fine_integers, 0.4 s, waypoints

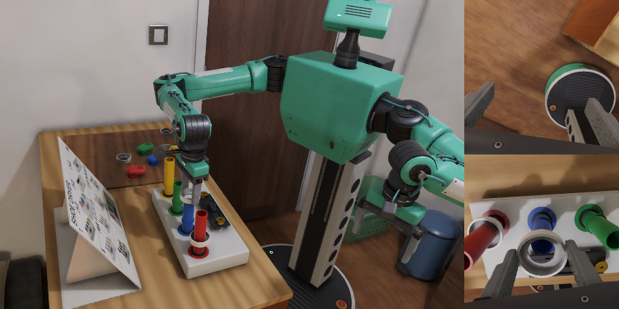R 601 -87 193, -1 -1 -100, -22 -97 1, 57. L 454 398 280, 0 0 -100, 0 -100 0, 110. Base. Camera 1187 579 833, -65 -58 -49, -71 70 11
60142,-8703,19255,31113,-3506,-86,5691,45359,39822,27955,-31380,12,65,11000,0,0,0

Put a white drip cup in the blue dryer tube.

60184,-8897,18714,31113,-3509,-85,5108,45359,39816,27958,-31382,14,65,11000,-6,2,1
